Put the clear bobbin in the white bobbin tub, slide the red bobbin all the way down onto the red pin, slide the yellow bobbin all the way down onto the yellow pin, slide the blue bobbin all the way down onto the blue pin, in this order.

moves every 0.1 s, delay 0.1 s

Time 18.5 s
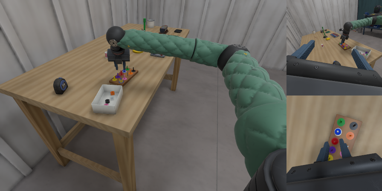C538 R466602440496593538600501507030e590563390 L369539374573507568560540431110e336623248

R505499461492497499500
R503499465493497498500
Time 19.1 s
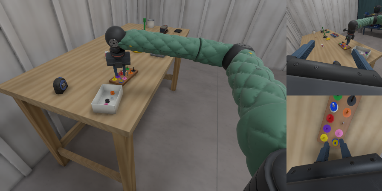C538 R467602423497596527599500512030e593562389 L369538374573507568560540431110e336623249

hold
hold
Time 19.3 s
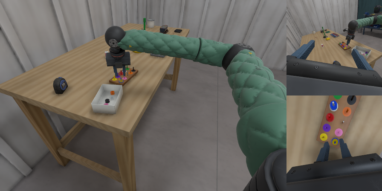C538 R467602423497596526599500513030e593562389 L369538374573507568560540431110e336623249

R500502499
R500506500
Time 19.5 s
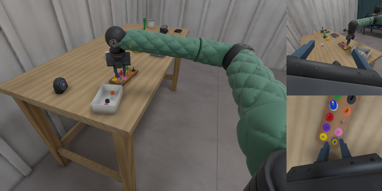C538 R467602423497596526599500513030e593562389 L369538374573507568560540431110e336623249

R500513499
R501517499
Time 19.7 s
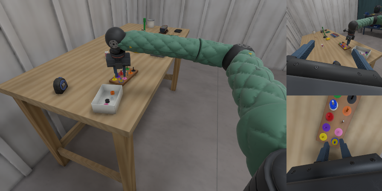C538 R467603423497596526599500513030e593563389 L369538374573507568560540431110e336623249

R501516499
R500509499
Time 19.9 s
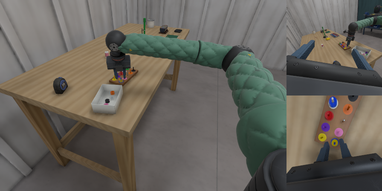C538 R467607423497597526599500513030e594565388 L369538374573507568560540431110e336623249

R500503499
hold
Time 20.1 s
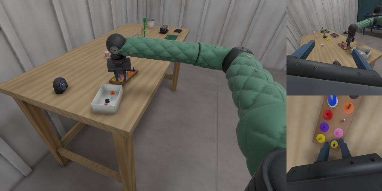C538 R467610423497597526599500512030e594566388 L369538374573507568560540431110e336623249

hold
R500498499500500500470
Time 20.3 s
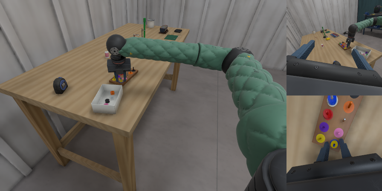C538 R468610423497596526599500513030e594566388 L369538374573507568560540431110e336623249

hold
hold
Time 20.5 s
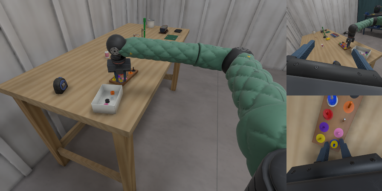C538 R468610423497597526599500513029e594566388 L369538374573507568560540431110e336623249

hold
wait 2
R500495499
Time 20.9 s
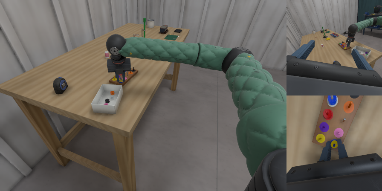C538 R467610423497597526599500513020e594566388 L369538374573507568560540431110e336623249

R500490499
R500483499
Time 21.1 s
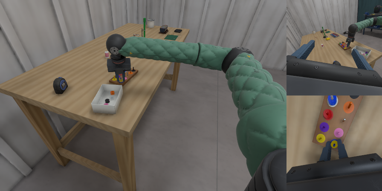C538 R467609423497597526599500513020e594566388 L369538374573507568560540431110e336623249

R500479499
R499481499
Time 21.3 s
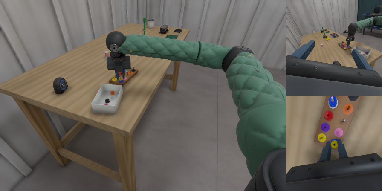C538 R467606423497597526599500513020e594565388 L369538374573507568560540431110e336623249

R497486500
R490493504
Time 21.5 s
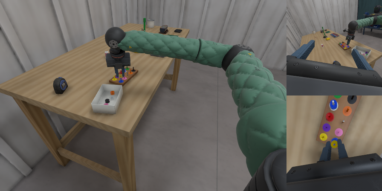C538 R467602423497596526599500513020e593563389 L369538374573507568560540431110e336623249

R483497508e478498507
R479499509
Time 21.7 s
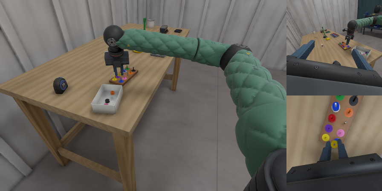C538 R465602424497597526599500513020e591563389 L369538375573507568560540431110e336623249

R480499509
R486500505
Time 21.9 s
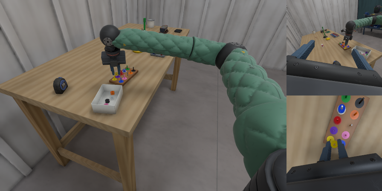C538 R460602426497597526599499513020e587562390 L369538375573507568560540431110e336623249

R494501502
R499501500
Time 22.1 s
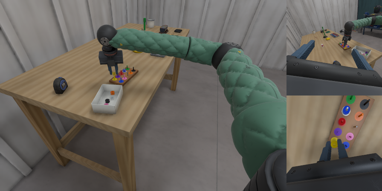C538 R458602427497597526599499513020e584562391 L369538374573507568560540431110e336623249

hold
hold
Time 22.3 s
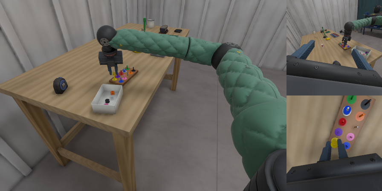C538 R458603427497597526599500513020e583562391 L369538374573507568560540431110e336623249

hold
R500500499
R500501499
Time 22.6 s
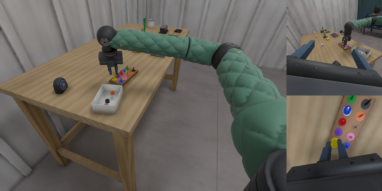C538 R458603427497597526599500513020e583563391 L369538374573507568560540431110e336623249

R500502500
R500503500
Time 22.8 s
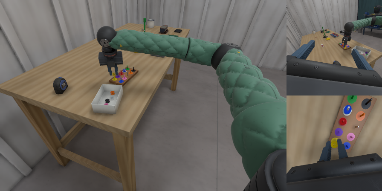C538 R458603427497597526599500513020e583563391 L369538374573507568560540431110e336623249

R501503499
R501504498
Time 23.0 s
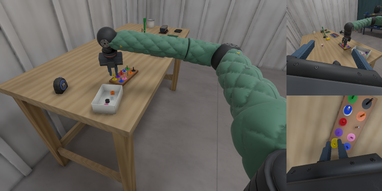C538 R458604428497596526599500512020e583563391 L369538374573507568560540431110e336623249

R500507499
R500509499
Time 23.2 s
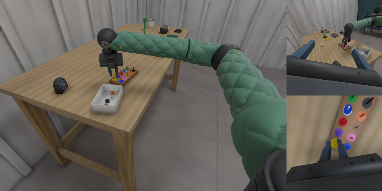C538 R458605427497596526599500513020e584564391 L369538374573507568560540431110e336623249

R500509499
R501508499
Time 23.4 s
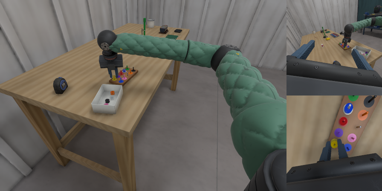C538 R458608427497596526599500512020e583565391 L369538374573507568560540431110e336623249

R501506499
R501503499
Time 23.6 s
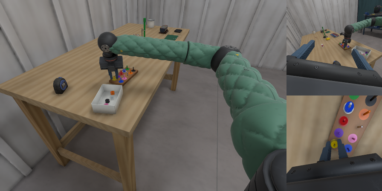C538 R458610427497597526599500513020e584565391 L369538374573507568560540431110e336623249

R500500499
hold
